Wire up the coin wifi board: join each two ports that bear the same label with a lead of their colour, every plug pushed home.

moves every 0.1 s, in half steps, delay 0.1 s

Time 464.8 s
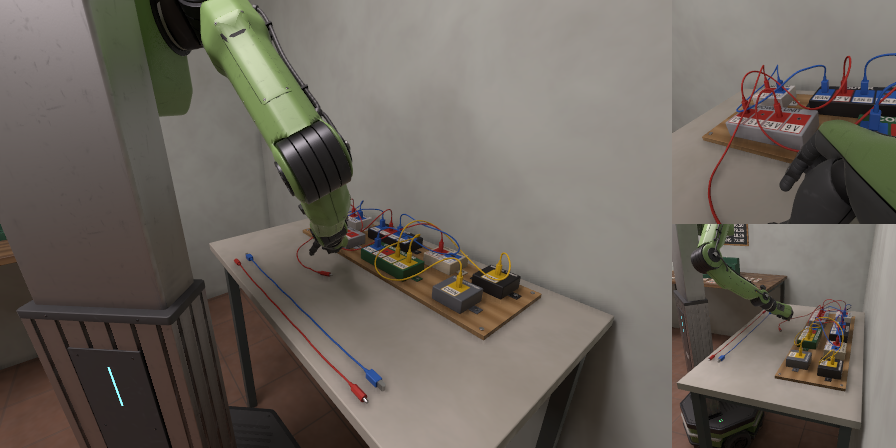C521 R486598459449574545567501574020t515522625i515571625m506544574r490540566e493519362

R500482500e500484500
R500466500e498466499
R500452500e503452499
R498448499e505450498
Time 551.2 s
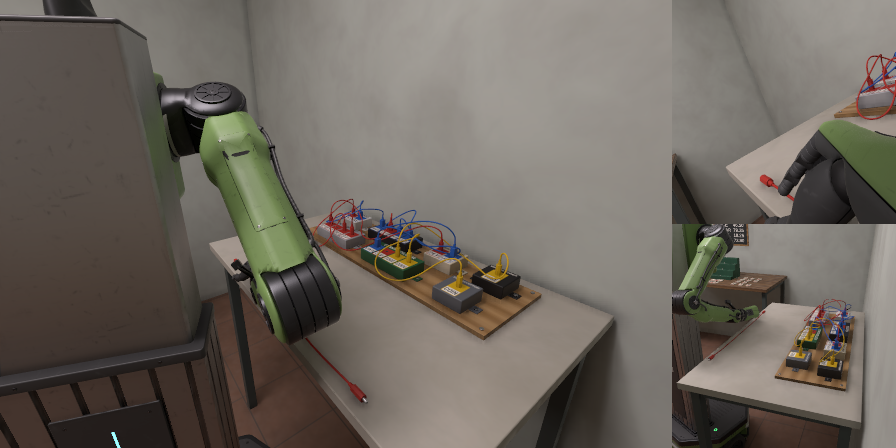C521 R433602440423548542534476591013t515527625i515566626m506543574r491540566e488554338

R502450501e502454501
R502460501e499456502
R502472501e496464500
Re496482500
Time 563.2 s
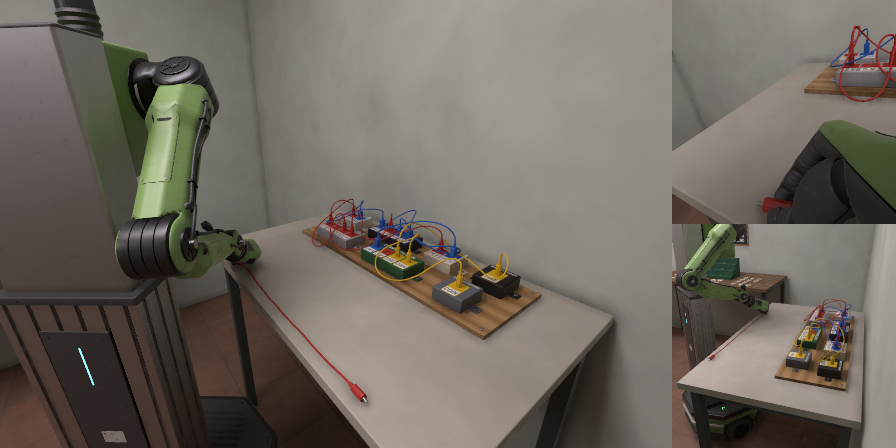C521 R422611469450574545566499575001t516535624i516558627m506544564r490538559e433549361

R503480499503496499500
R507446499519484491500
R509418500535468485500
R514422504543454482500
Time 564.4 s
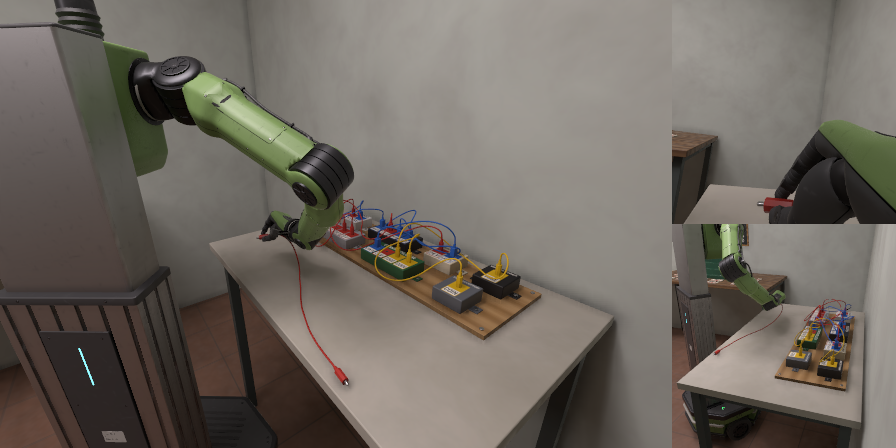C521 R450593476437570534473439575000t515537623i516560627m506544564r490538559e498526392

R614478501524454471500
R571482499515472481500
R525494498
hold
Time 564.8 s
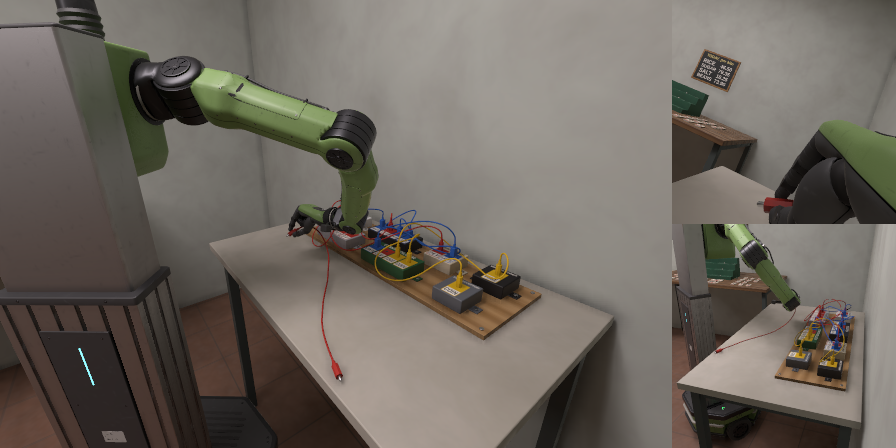C521 R466591476440575528449437559000t515537623i516560627m506544564r490538559e506516404

hold
hold
hold
hold
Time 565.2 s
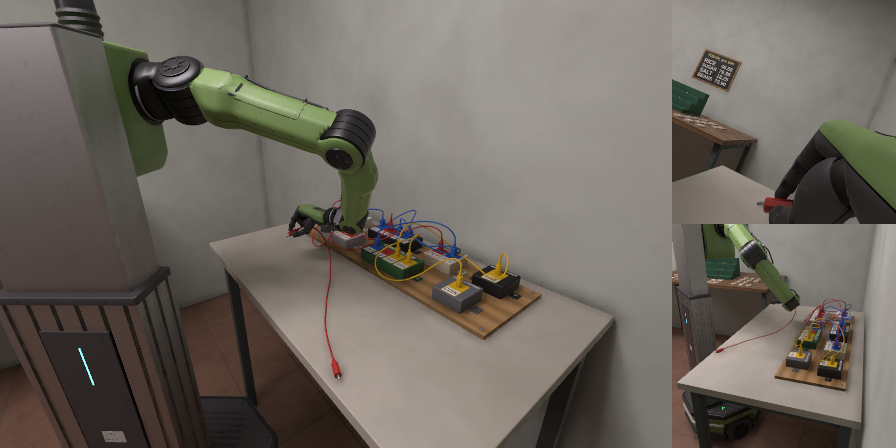C521 R466591476440575528450437559000t515537623i516560627m506544564r490538559e506517404

R496500498
hold
hold
hold
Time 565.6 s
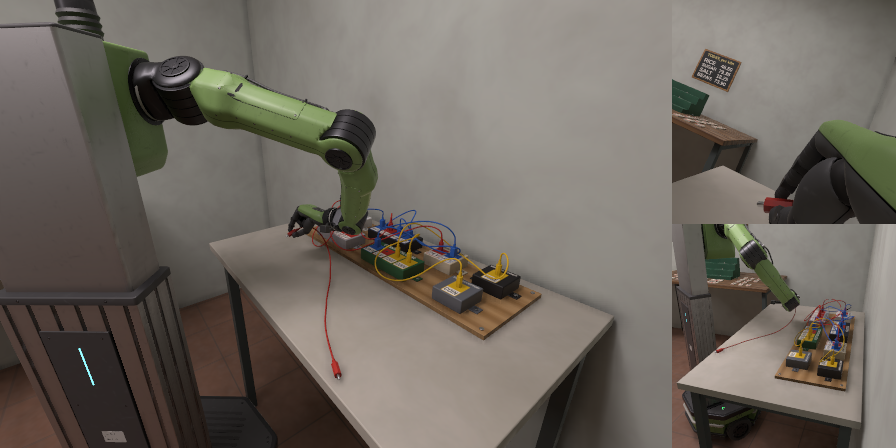C521 R466591476440575528450437559000t515537623i516560627m506544564r490538559e506517404

B499500496
B497500483
B494500465
R502500496 B491500449
R502500495 B490501439
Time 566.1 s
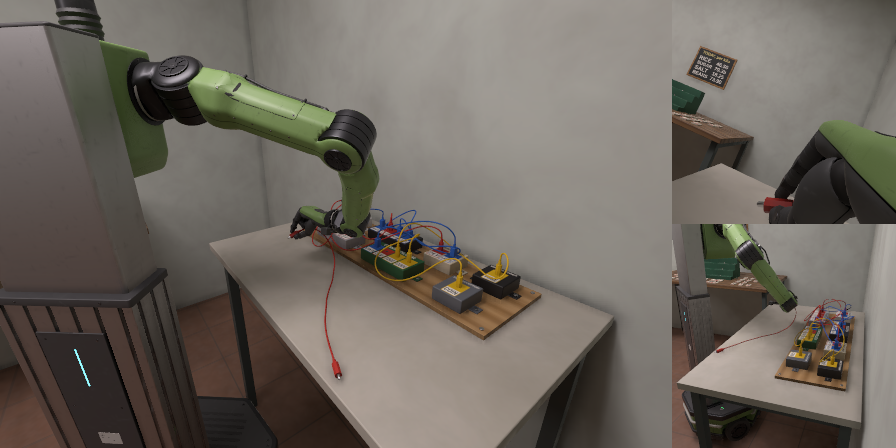C521 R470591469442575532454437563000t515537623i516560627m506544564r490538559e505517391

B489501435
B490501438
B491500447
B493500460
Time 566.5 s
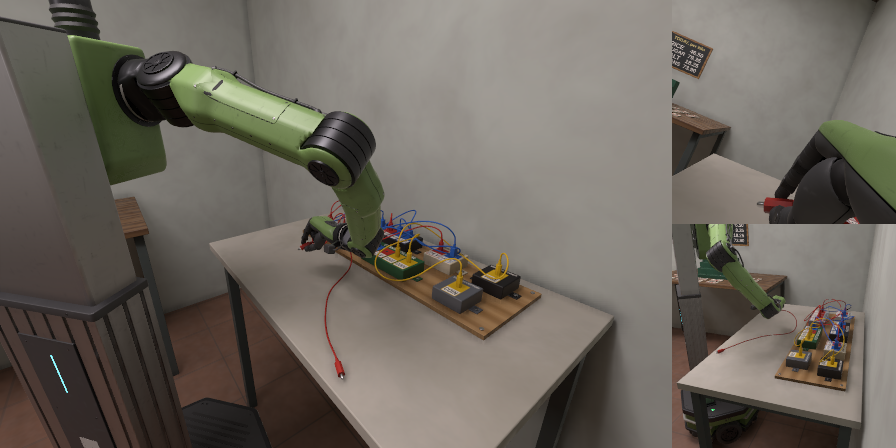C521 R479591449448575542465437569000t514537623i516560627m506544564r490538559e500517370

B496500477
hold
R498498504
hold
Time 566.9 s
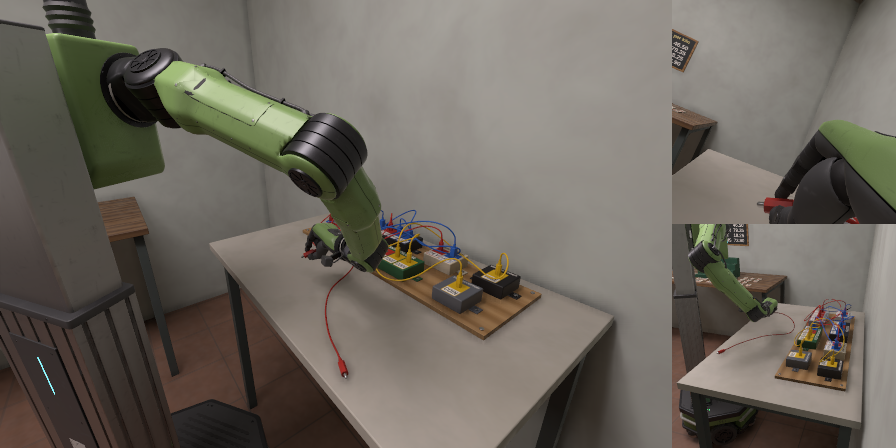C521 R481591439452575546471437572000t514537623i516560627m506544564r490538559e497517359

hold
hold
R521496512505498489500
R546490525512496479500
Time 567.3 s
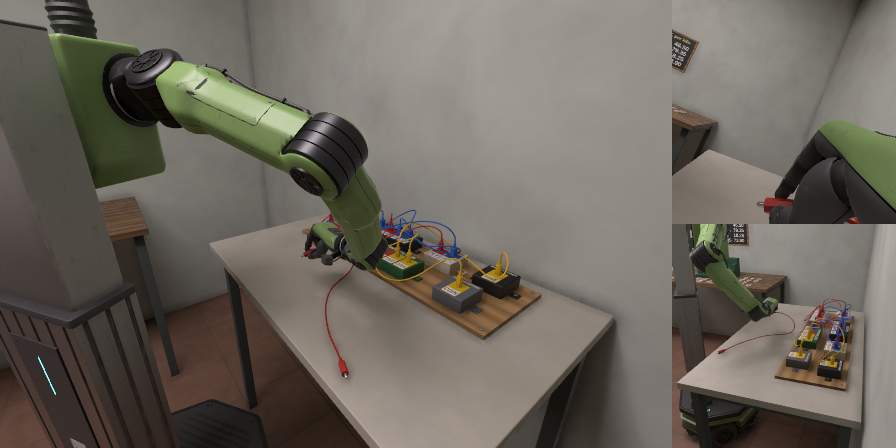C521 R481591440451575545470437572000t514537623i516560627m506544564r490538559e497517359

R569482536516496470500
R583476540519494463500
R591468541521494459500
R595462539522494457500
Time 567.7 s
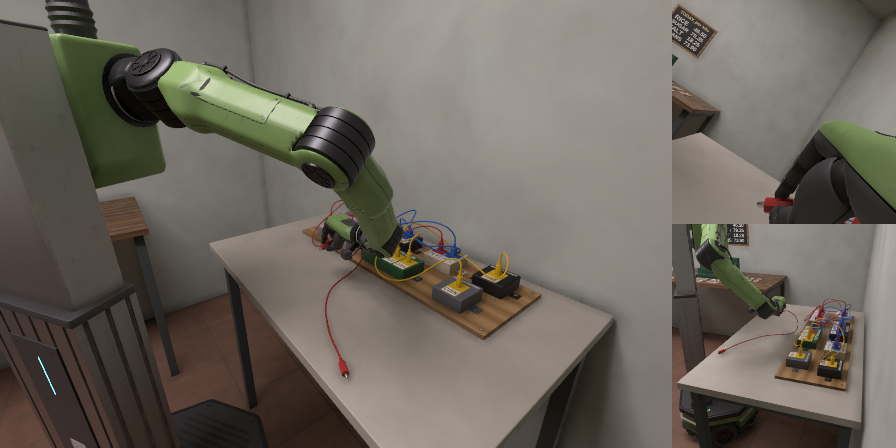C521 R498587448468578554452438562000t514537623i516560627m506544564r490538559e502513366

R595460537522496455500
R596464535522500453500
R595480532520508447500
R590502530515516443500
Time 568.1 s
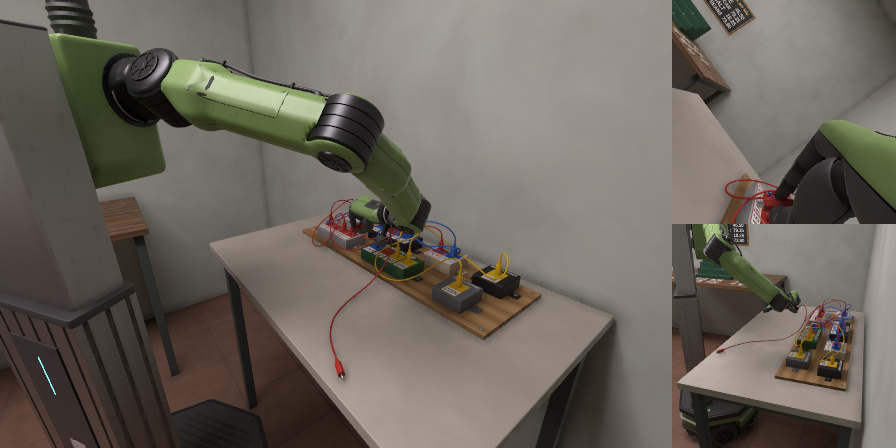C521 R519579456493575565432449552000t515537623i516560627m506544564r490538559e505510371

R569532527509522442500
R545554522501528445500
R519564515493530453500i501487496
R503560508489526462500i501488496
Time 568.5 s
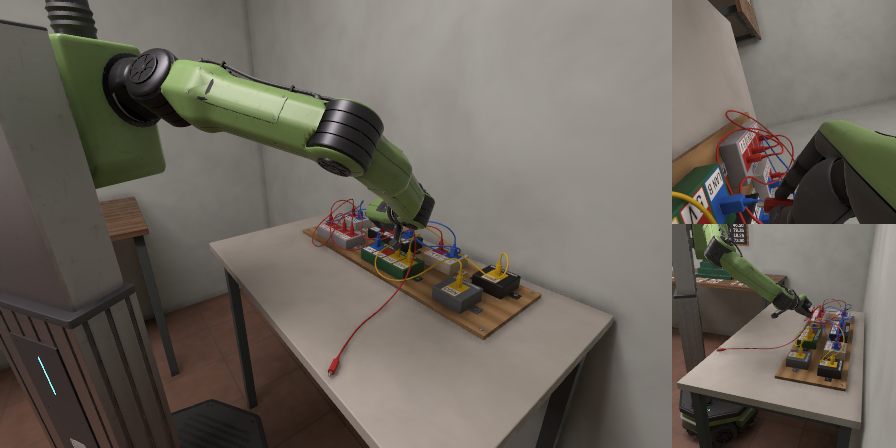C521 R534586461533567566426476562000t515537623i516560627m506544564r490538559e503515369

R497538503490516478500i502488497
R497514501
R500502500t502513495
R500500500500500500500
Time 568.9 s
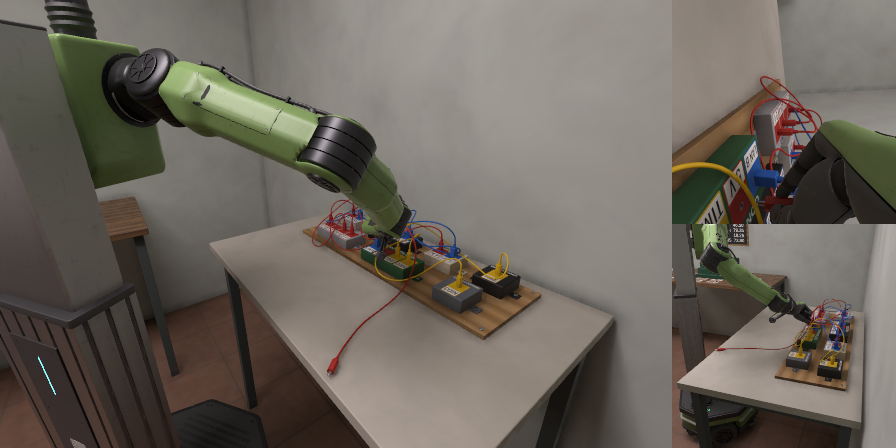C521 R534592461549565559430489570000t515540623i516562628m506544564r490538559e501518367

hold
hold
hold
R498494499e500494500
R498478499e500478500
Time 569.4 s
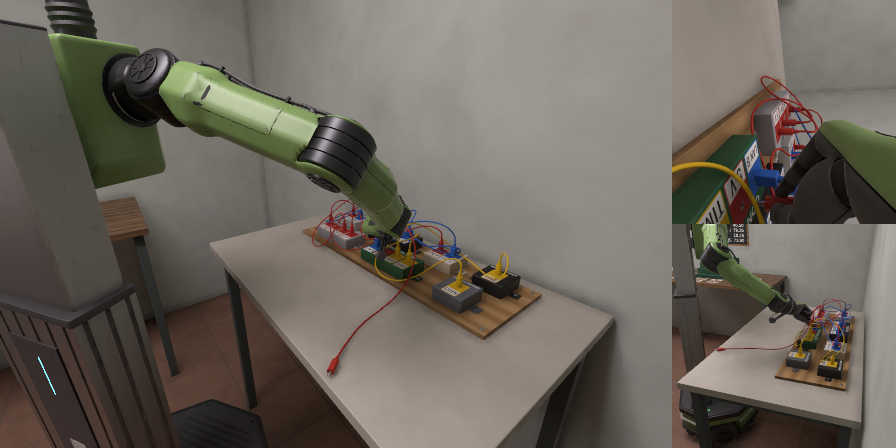C521 R534592461549565559430489570000t515540623i516562628m506544564r490538559e501517367

R498462499e500462500
R498454499e500454500
R498456499e500456500
R500468500e500468500
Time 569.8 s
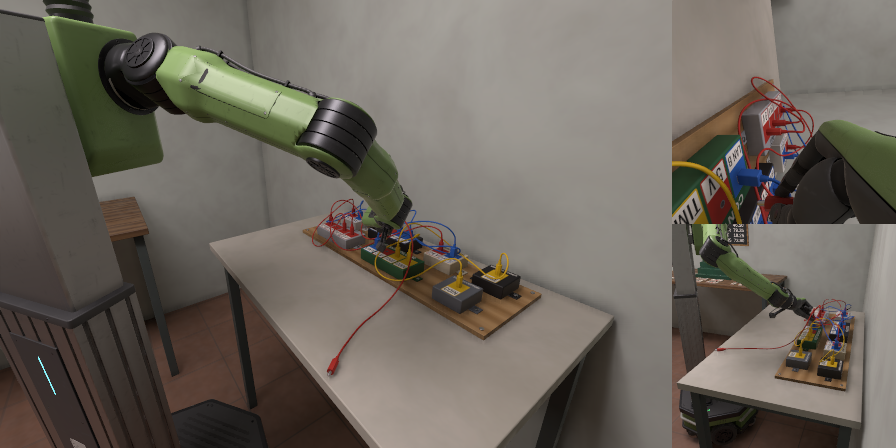C521 R534585461549565559430489570000t515540623i516562628m506544564r490538559e501511367

R500484500e500486500
hold
hold
hold
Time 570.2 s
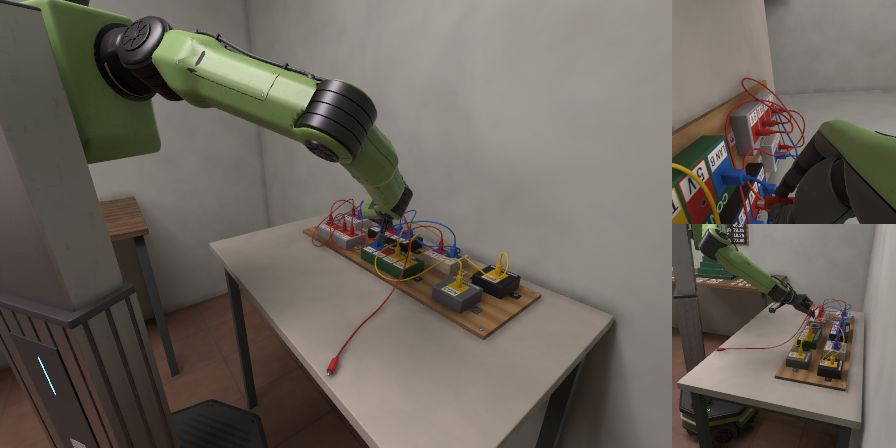C521 R534581461549565559430489570000t515540623i516562628m506544564r490538559e501507367

hold
R499518497504512502500
R500540496507526503500
R497552497505534504500
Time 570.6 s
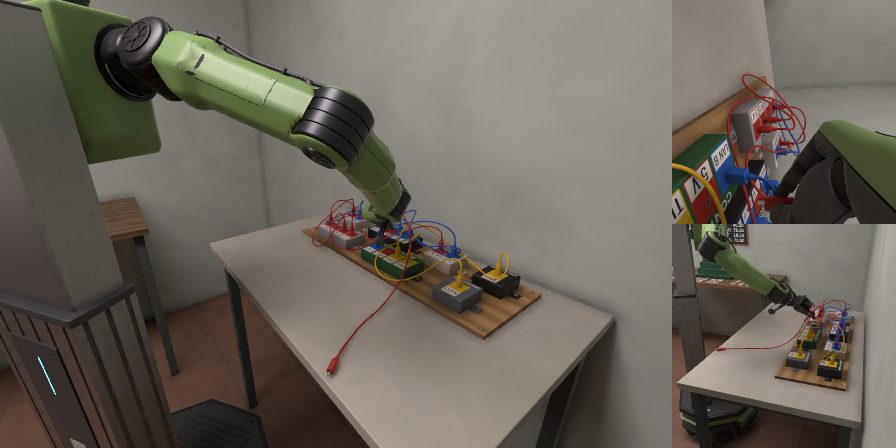C521 R534585460553564556436486576000t515540623i516562628m506544564r490538559e498513365

R497550501501534503500
R497534503500522500500
R498512504500508500500
hold
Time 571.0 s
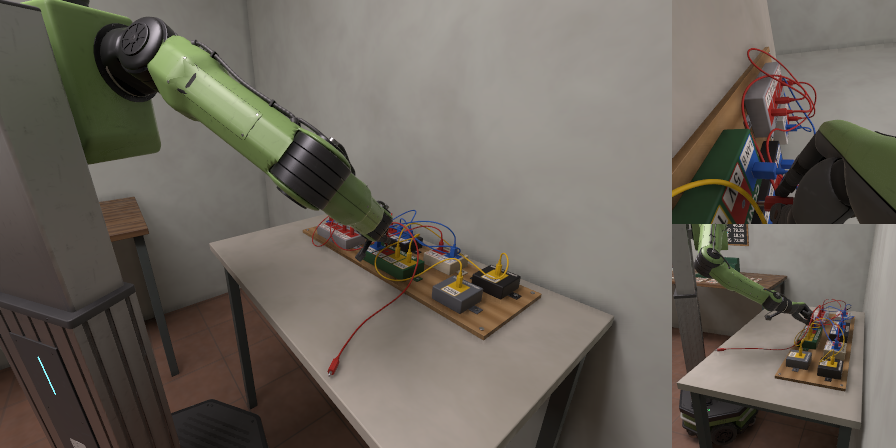C521 R534592460561564547450485585000t515540623i516562628m506544564r490538559e492523364

R500500500
hold
hold
R495504506498504499500
R491508511499508497500
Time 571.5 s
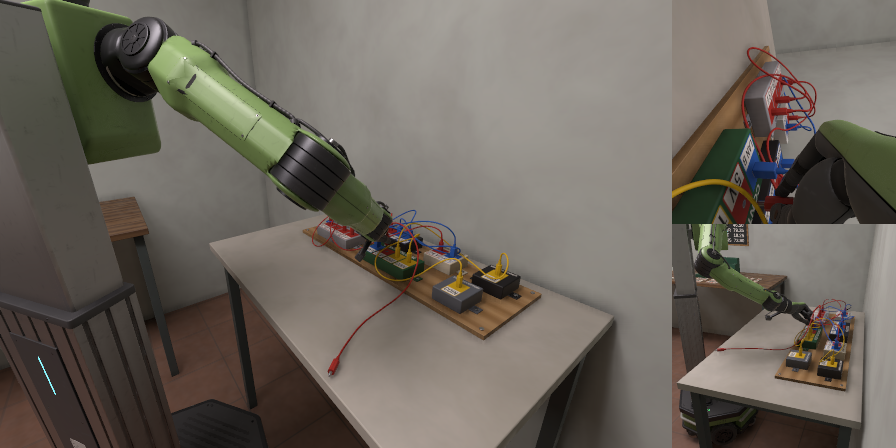C521 R534592460561564547450485585000t515540623i516562628m506544564r490538559e491523364

R491512509501508498500
R495512502501508498500
R498512499500506500500
R500508500500504500500
